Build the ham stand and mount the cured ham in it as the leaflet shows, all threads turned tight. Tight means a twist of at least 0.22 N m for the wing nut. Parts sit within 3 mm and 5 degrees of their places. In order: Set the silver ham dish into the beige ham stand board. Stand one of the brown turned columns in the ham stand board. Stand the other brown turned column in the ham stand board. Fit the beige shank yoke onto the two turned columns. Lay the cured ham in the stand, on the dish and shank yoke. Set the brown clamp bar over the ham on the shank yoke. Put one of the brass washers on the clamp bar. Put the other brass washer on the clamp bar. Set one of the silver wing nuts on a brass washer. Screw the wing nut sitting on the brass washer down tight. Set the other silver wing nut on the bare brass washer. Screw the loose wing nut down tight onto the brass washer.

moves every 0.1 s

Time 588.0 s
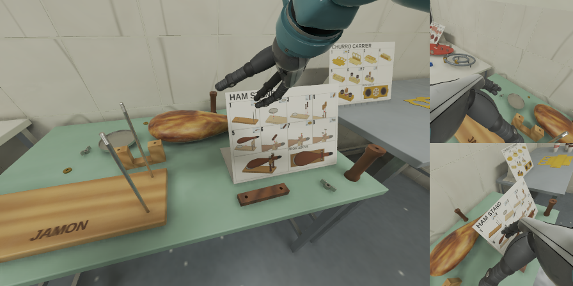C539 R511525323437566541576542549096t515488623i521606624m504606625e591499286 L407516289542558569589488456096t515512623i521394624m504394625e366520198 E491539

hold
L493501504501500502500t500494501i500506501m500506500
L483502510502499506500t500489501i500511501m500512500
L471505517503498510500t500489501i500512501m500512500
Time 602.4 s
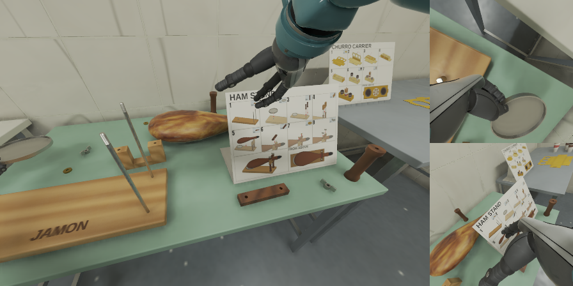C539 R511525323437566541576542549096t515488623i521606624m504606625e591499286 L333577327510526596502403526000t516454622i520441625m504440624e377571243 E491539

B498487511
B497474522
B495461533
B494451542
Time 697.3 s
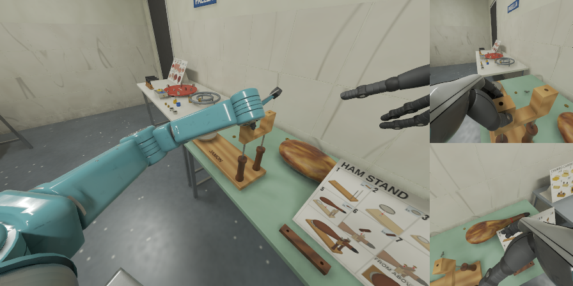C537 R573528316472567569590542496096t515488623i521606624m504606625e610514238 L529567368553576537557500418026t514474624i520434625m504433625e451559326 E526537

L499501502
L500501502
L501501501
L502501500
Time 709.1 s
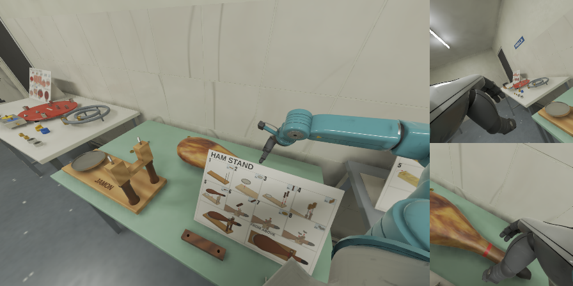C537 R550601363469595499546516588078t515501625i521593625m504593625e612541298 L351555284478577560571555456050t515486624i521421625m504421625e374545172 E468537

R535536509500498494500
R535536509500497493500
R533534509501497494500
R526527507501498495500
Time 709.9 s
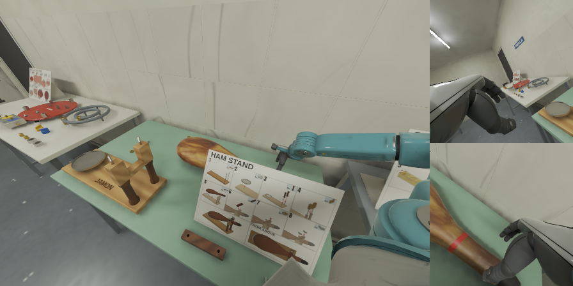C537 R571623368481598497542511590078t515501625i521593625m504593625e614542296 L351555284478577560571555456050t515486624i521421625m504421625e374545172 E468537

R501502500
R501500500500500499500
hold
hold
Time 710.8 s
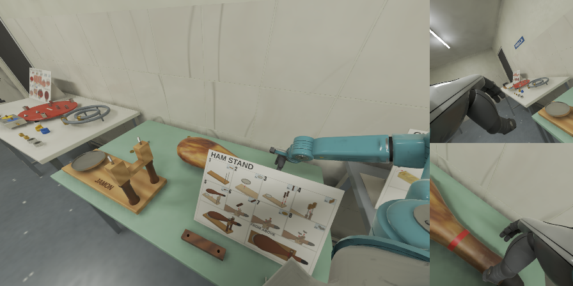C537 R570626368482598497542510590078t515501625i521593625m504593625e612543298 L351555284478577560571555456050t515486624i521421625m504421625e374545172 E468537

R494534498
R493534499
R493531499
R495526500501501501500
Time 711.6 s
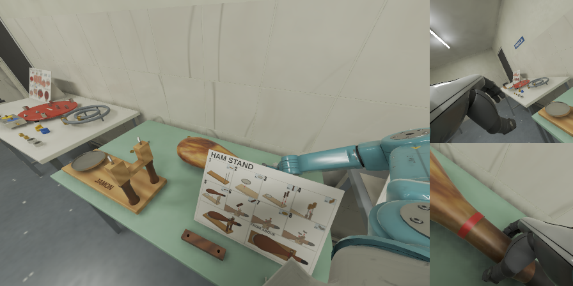C537 R566646367481598498543510590077t515501625i521593625m504593625e605549307 L351555284478577560571555456050t515486624i521421625m504421625e374545172 E468537

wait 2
Rt500503500i500494500m500495500
hold
Rt500503500i500494500m500495500
Rt500503500i500494500m500495500
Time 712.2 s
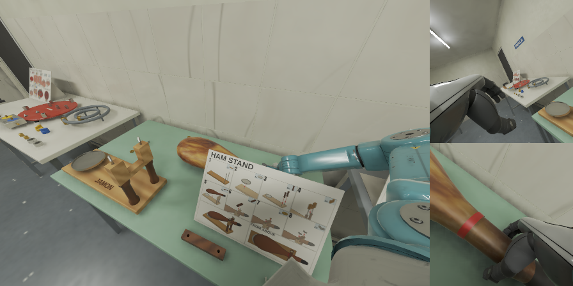C537 R566646367481598498543510590070t515503625i521588625m504589625e605550307 L351555284478577560571555456050t515486624i521421625m504421625e374545172 E468537

Rt500503500i500494500m500495500
Rt500503500i500495500m500495500
Rt500503500i500495500m500495500
Rt500504500i500495500m500495500
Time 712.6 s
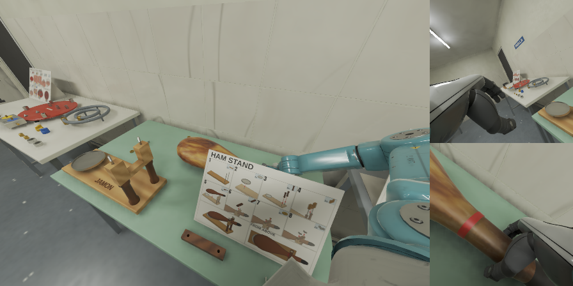C537 R566646367481598498543510590062t515506625i521582625m504584625e605550307 L351555284478577560571555456050t515486624i521421625m504421625e374545172 E468537

Ri500495500m500495500
Rt500504500i500495500m500495500
Rt500504500i500495500m500495500
Rt500504500i500495500m500495500
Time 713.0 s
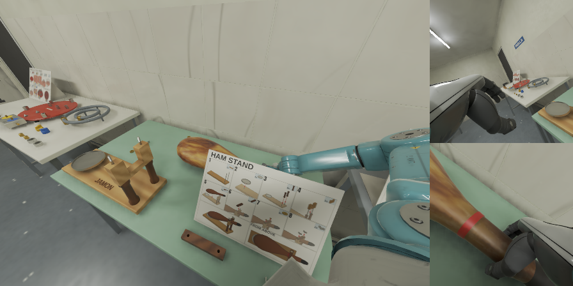C537 R566647367481598497543511590051t515511625i521575625m504577625e605550307 L351555284478577560571555456050t515486624i521421625m504421625e374545172 E468537

Rt500504500i500501500m500495500
Rt500505500i500501500m500495500
Rt500505500m500495500
Rt500505500m500501500
Rt500507499i500495499m500498499
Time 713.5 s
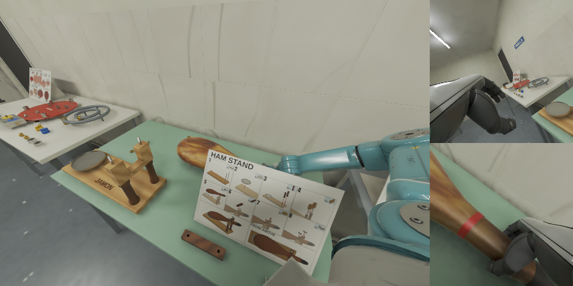C537 R566646367481598497542511590044t515516625i521575625m504574626e605550307 L351555284478577560571555456050t515486624i521421625m504421625e374545172 E468537

Rt501519497i500487498m500493498
Rt502530492i499480495m500488496
Rt503532491i499479495m500487496
Rt503533490i499478494m500486496
Ri500477494m500486496
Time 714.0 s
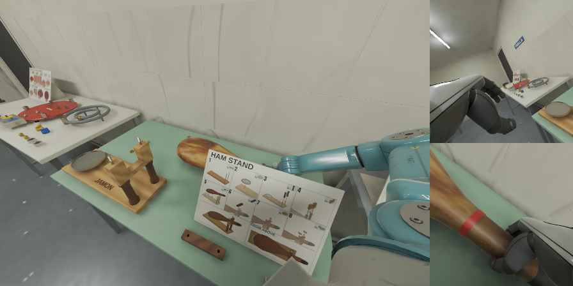C537 R566647367481598498543510590032t515523623i521571625m504569624e605550307 L351555284478577560571555456050t515486624i521421625m504421625e374545172 E468537

R500493501499500499500t502527492i500477494m500491498
R499483501498500496500i499478494
R497472502497500493500
R496466502497500493500
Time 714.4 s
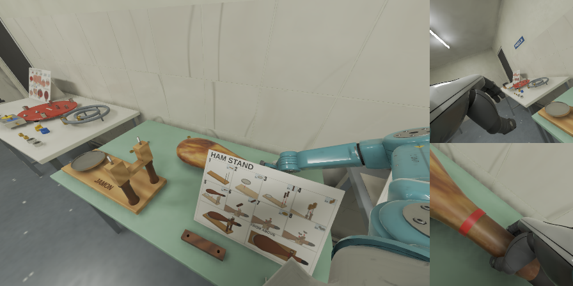C537 R566643367485599496543511589026t515525623i521569624m504564624e605548307 L351555284478577560571555456050t515486624i521421625m504421625e374545172 E468537

R495463502496499493500
R495464502496499493500
R494465503497500493500
R494462503497500493500
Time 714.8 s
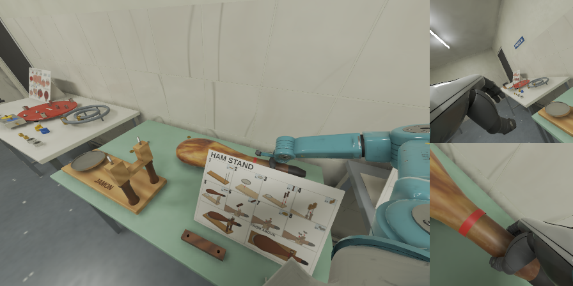C537 R564629368497599490544511589027t515525623i520569624m504564624e605546307 L351555284478577560571555456050t515486624i521421625m504421625e374545172 E468537

R493463503497500493500
R494467503497500493500
R496475502498500495500
hold
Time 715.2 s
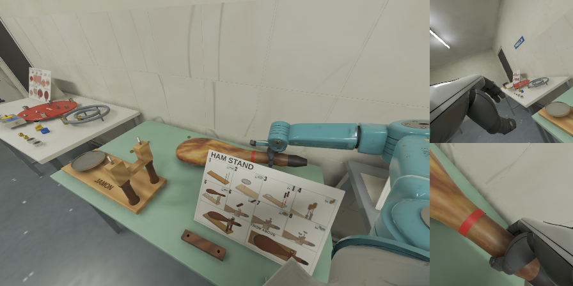C537 R562618369505599486545510589027t516525623i521569624m504564624e603545309 L351555284478577560571555456050t515486624i521421625m504421625e374545172 E468537

R500492500t502529490i500479494
hold
hold
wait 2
R498493500 B500501499
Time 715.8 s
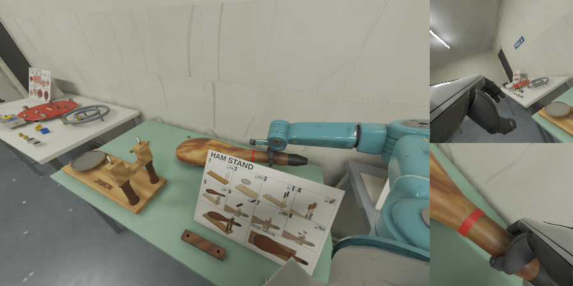C537 R562617369506599485546510588027t516525623i522569625m504564624e603545309 L351555284478577560571555456050t515486624i521421625m504421625e374545172 E468537

R497493501500499500500 B501502497
R497494501 B501502496
R496494502500498501500 B501502496
R496494502 B501503495
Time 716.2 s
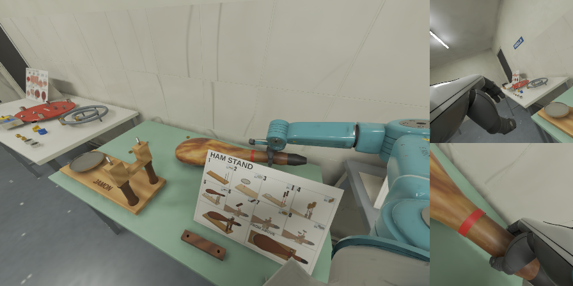C537 R561617370506599485544510589027t516525623i522569625m504564624e603545310 L351555284478577560571555456050t515486624i521421625m504421625e374545172 E469537

R495493503500498500500 B502503494
R494494503 B502504493
R494494503500498500500 B502504492
R493494503500497501500 B502504491
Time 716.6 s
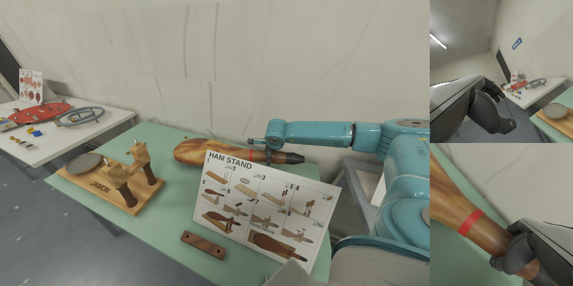C537 R560617371507599485543510589027t515525623i522569625m504564624e601546311 L351555284478577560571555456050t515486624i521421625m504421625e373545172 E469537

R493493504500497500500 B503505490
R493493505500497500500 B503506490
R492493505501497500500 B503506489
R490494504501497501500 B503506488
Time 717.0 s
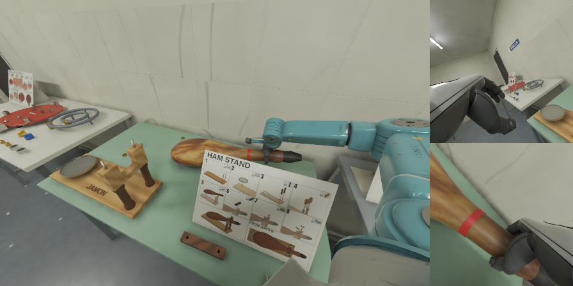C537 R558617373507599486540510591027t516525623i522569625m504564624e600546313 L351555284478577560571555456050t515486624i521421625m504421625e374545172 E469537

R490494505500497500500 B503506486
R490494506500496500500 B504507486
R490493506500496500500 B504508485
R489493505500496500500 B504508484
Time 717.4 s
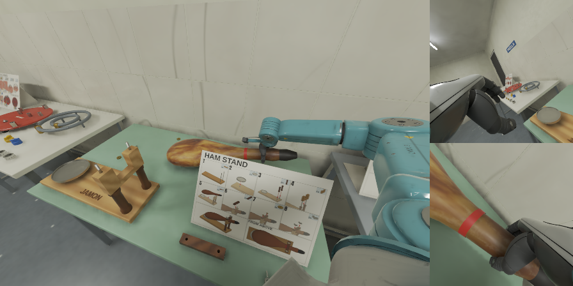C537 R554617375508599486536510593027t516525623i522569625m504564624e597547314 L351555284478577560571555456050t515486624i521421625m504421625e373545172 E468537

R488493505500496500500 B504508484
R488494506500496500500 B505509483
R488494506500496501500e493497506 B505509482
R487493507500495501500 B505509482
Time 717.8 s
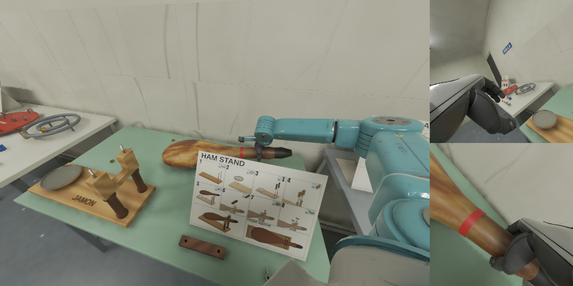C537 R550617378508599486531511594027t516525623i522569625m504564624e594547317 L351555284478577560571555456050t515486624i521421625m504421625e374545172 E468537

R487493507500495500500 B505509481
R486494506500495500500 B505510480
R486494506500495500500 B505510480
R485493505500495500500 B505511480
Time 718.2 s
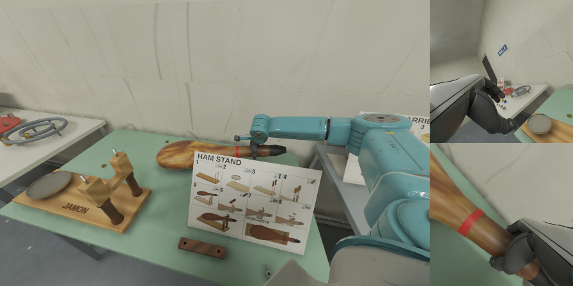C537 R545617381509599487525511596027t516525623i522569625m504564624e591547320 L351555284478577560571555456050t515486624i521421625m504421625e374545172 E468537

R485493506500495500500 B506511479
R484493506500495500500 B506511478
R484494506500495500500 B506511478
R484494505500495501500 B506511477
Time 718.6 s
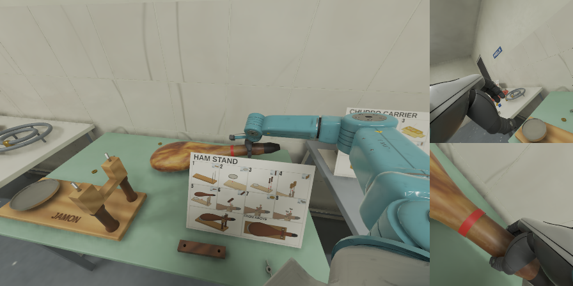C537 R539617384510599487518511598027t516525623i522569625m504564624e586548322 L351555284478577560571555456050t515486624i521421625m504421625e374545172 E469537

R483493505501495500500 B506511477
R483493505501495500500 B506512477
R483493505500494500500 B506512477
R483493505500494500500 B506512476
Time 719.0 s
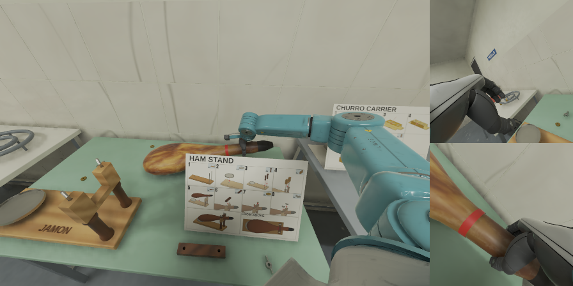C537 R532617386511599488511510599027t516525623i522569625m504564624e582548325 L351555284478577560571555456050t515486624i521421625m504421625e374545172 E468537

R482493505500494500500 B507512476
R482493504500494500500 B507512475
R482493504500494501500 B507512475
R482494504500495501500 B506513476
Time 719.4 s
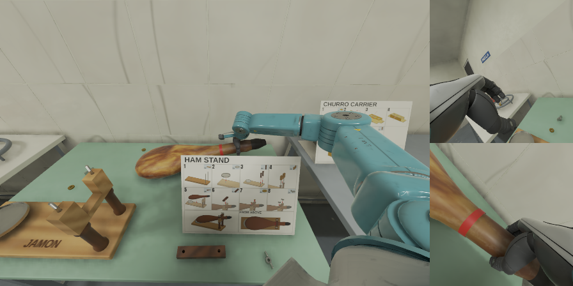C537 R526616388512599489504511599027t516525623i522569625m504564624e577549326 L351555284478577560571555456050t515486624i521421625m504421625e372545173 E468537

R482494503500495500500 B506513476
R481493502500494500500 B506512475
R481493502500494500500 B507512475
R482493503500494500500 B507512475
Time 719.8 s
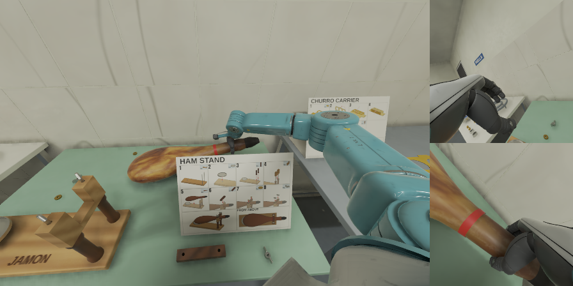C537 R518617390512599490496511599027t516525623i522569625m504564624e572550329 L351555284478577560571555456050t515486624i521421625m504421625e374545172 E468537

R482493502500494500500 B507513475
R482493501500494500500 B506513476
R482493501500494500500 B506512476
R482493501500494500500 B507512476
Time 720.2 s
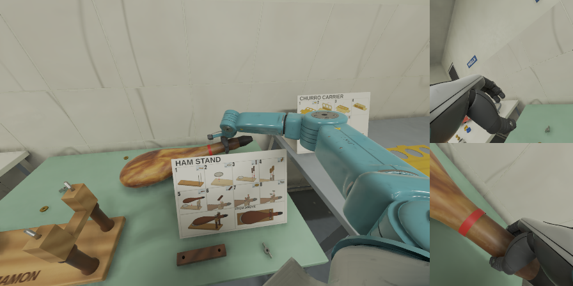C537 R512617391513599491489511599027t516525623i522569625m504564624e567550329 L351555284478577560571555456050t515486624i521421625m504421625e373545173 E469537

R482494501500495500500 B507512476
R482494500500495500500 B506512476
R482493499500494501500 B506512476
R483493499500494501500 B506512477
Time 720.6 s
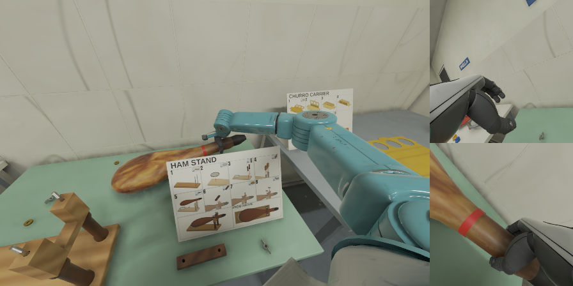C537 R503617392514599492481511598027t516525623i522569625m504564624e561551331 L351555284478577560571555456050t515486624i521421625m504421625e374545172 E468537

R483493499500495500500 B506511477
R483493499500495500500 B506511478
R484493498500495500500 B506511478
R484493498500495500500 B506511478
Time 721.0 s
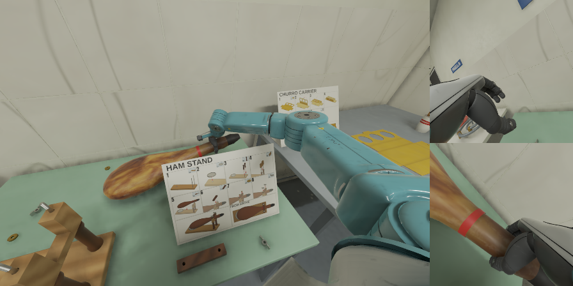C537 R497617392514599493474511596027t516525623i522569625m504564624e556551332 L351555284478577560571555456050t515486624i521421625m504421625e374545172 E468537

R484493498500495500500 B506510479
R485493498500495500500 B505510480
R486493498500495500500 B505510480
R486493497500495500500 B505510481
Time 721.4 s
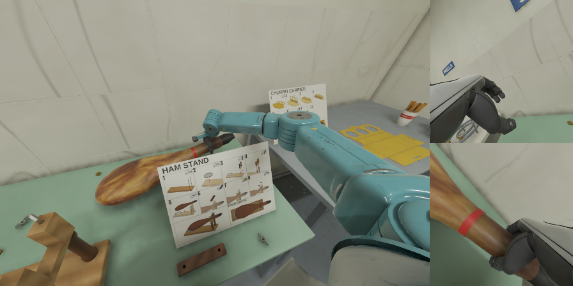C537 R491617391515599494468511594027t516525623i522569625m504564624e552551332 L351555284478577560571555456050t515486624i521421625m504421625e374545172 E468537

R486493497500496500500 B505510481
R486493497500496501500 B505509482
R487493497500496500500 B505509483
R488493497500496500500 B504508483
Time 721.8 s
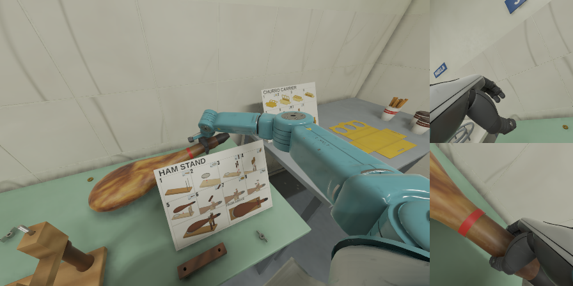C537 R486616391515599495463511592027t516525623i522569625m504564624e548552332 L351555284478577560571555456050t515486624i521421625m504421625e373545172 E469537

R488493497500496500500 B504508484
R489493497500496500500 B504508485
R489494497500497500500 B504507486
R489494496500497500500 B504507486
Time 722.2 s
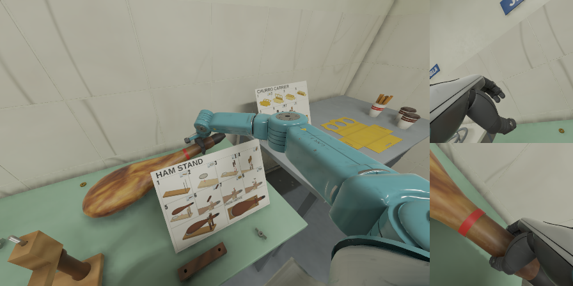C537 R481617390515599495459511590027t516525623i522569625m504564624e545552332 L351555284478577560571555456050t515486624i521421625m504421625e374545172 E469537

R490493496500497500500 B503507487
R491493496500497500500 B503506488
R491493496500497500500 B503505489
R492493497500497500500 B503505490
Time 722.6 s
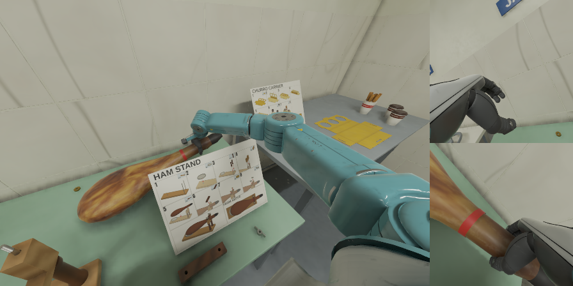C537 R477616389516599496455511589027t516525623i522569625m504564624e542552332 L351555284478577560571555456050t515486624i521421625m504421625e374545172 E469537

R493494497500497500500 B502505491
R493493497 B502505491
R494493497500498500500 B502504492
R494493497500498500500 B502503493
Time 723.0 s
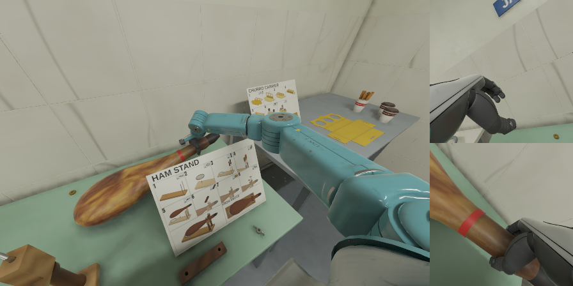C537 R475616389516599496453511588027t516525623i522569625m504564624e541552332 L351555284478577560571555456050t515486624i521421625m504421625e374545172 E468537

R495494497500498500500 B501503494
R496493498 B501502495
R497493498500499500500 B501502497
R498493498 B501502498
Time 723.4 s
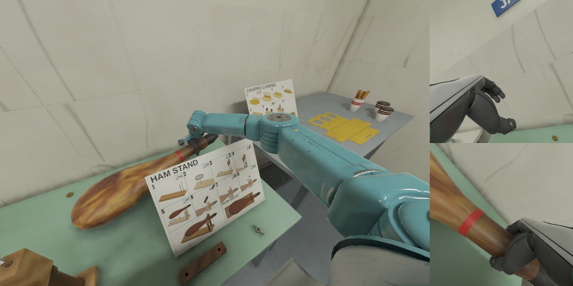C537 R473616388516599497452511587027t516525623i522569625m504564624e539552331 L351555284478577560571555456050t515486624i521421625m504421625e374545172 E468537

R498494498500499500500 B501501498
hold
hold
hold
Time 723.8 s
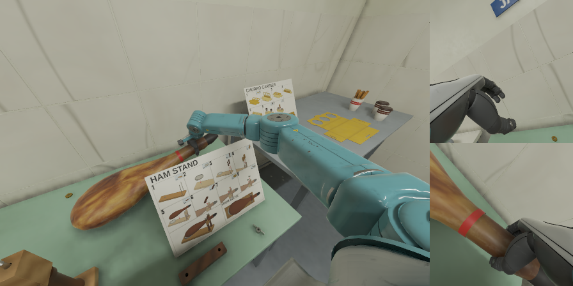C537 R473617388516599497451510587027t516525623i522569625m504564624e539552331 L351555284478577560571555456050t515486624i521421625m504421625e374545172 E468537

hold
Lt500501500i499498500m500501500
Lt500507501i498491501m500512495
Lt500516501i496482501m501529477
Lt500521499i495481499m502533459
Lt500520498i496483497m501520460
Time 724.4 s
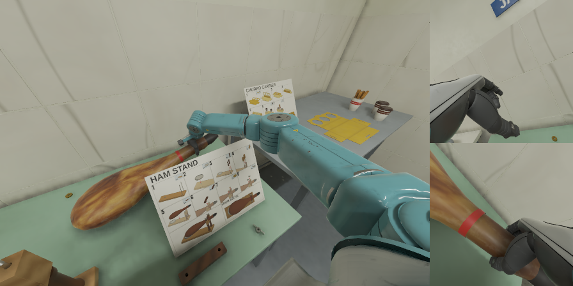C537 R473617388516599497451510587027t516525623i522569625m504564624e539552331 L351555284478577560571555456058t515500625i518404627m505449603e374545172 E468537

Lm501508476
Lm501503491
Lm500501494
Lm500500495
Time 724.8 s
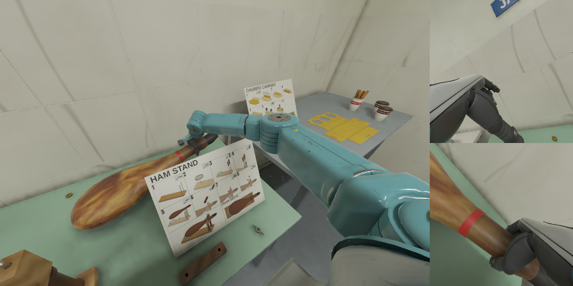C537 R473617388515599497451510587027t515525623i522569625m504564624e539552331 L351555284478577560571555456072t515513623i516394624m506457578e374545172 E468537

E510500
E534500
E567500
E598500
